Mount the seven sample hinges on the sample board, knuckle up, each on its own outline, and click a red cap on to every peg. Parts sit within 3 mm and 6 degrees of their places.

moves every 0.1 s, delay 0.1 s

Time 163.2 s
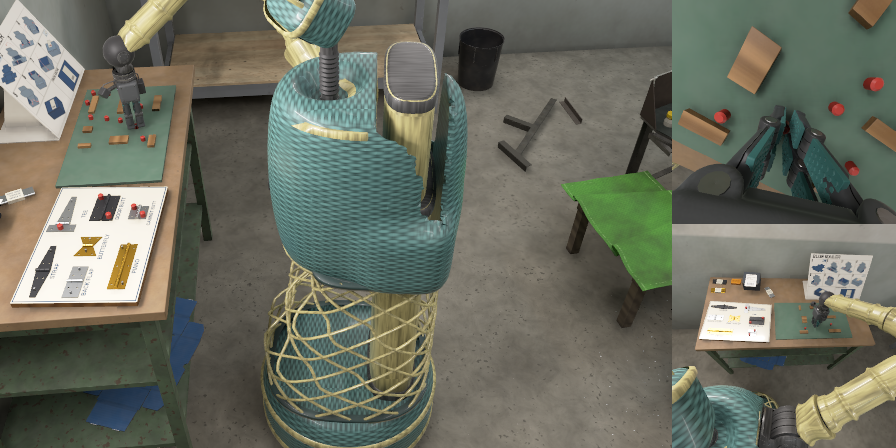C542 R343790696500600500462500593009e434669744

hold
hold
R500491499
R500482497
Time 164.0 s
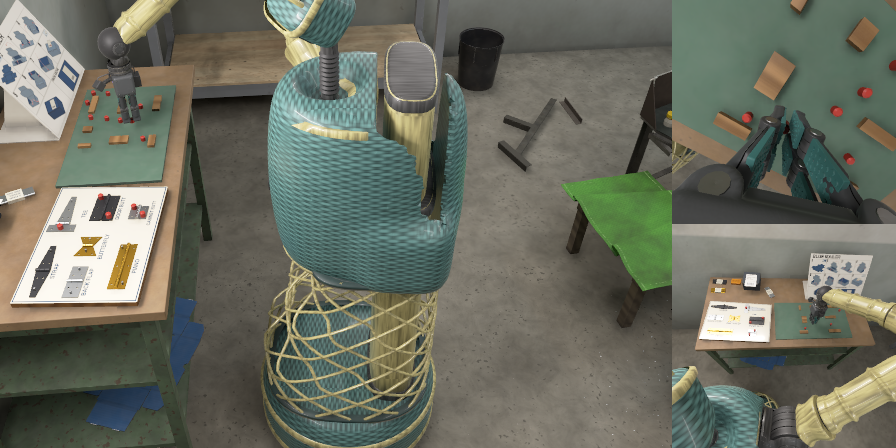C542 R343780688499600500462500593008e435665741

R500498438e472485466
R499500438e471487465
R500500438e471489463
R500500438e472489462
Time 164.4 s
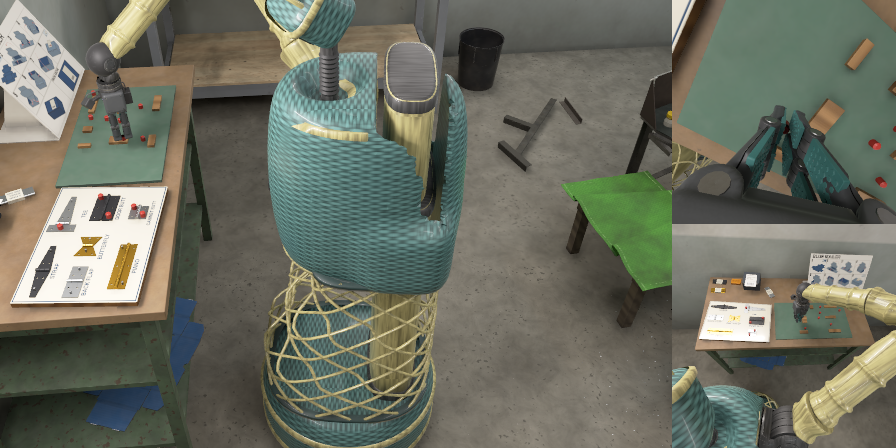C542 R343778662500600501462499593008e424657727

R500501437e471491460
R499500437e472492458
R499500438e474494457
R499500438e476496456
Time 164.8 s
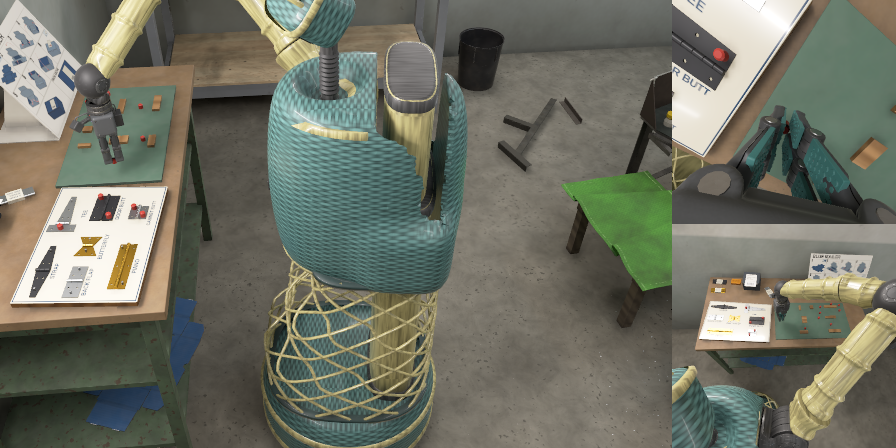C542 R343779635500600501462499593008e412652708

R500500438e477497455
R500500438e478498454
R499500438e480500454
R499500440e482502454
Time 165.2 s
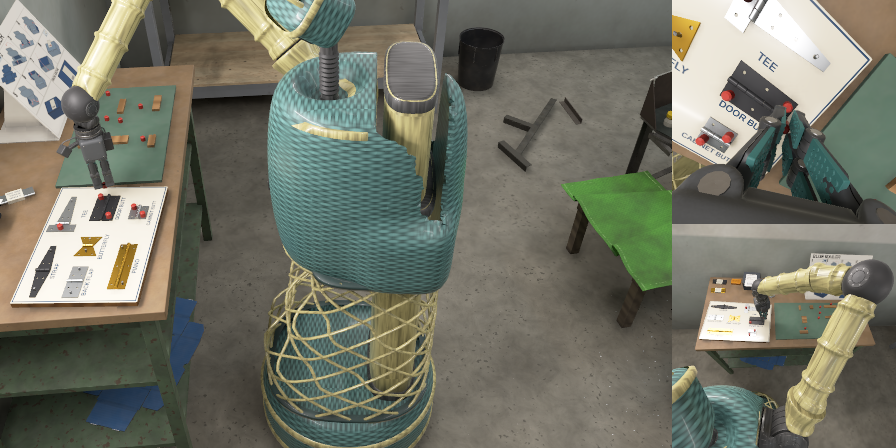C542 R343778607500600501462499593008e402650687

R499500443e484502457
R499500447e486503460
R499500452e488505463
R499500457e491505467
